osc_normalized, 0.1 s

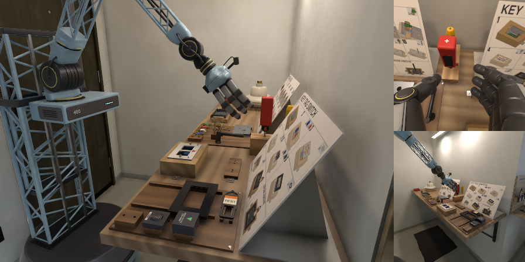R 867 63 189, 69 9 -72, 14 -99 1, 70, tips 0 -53 176, 30 39 178, 0 40 178, -30 40 178. Base. Camera 1051 -843 384, -36 88 -30, 93 37 -1

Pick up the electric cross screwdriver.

[0.041, 0.059, 0.023, 0.007, -0.051, 0.002, 0.24, 0.000, 0.021, 0.000, 0.000, -0.007, 0.000, 0.000, 0.000, 0.000, 0.000, -0.007, 0.000, 0.000, 0.000, 0.000]
